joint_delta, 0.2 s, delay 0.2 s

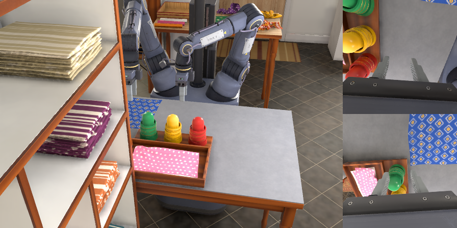R joints -25 21 -17 83 -15 76 101, 493 -202 191, 9 0 -100, -100 0 -9, 47. L joints -23 29 24 93 -28 76 -34, 394 -5 153, 3 0 -100, -100 -1 -3, 47. Torso joints 399. Base. Camera 1716 233 940, -82 -18 -55, -20 98 -2

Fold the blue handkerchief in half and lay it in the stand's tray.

R506388483661472469492500 L443533506550500449592500 B500500500
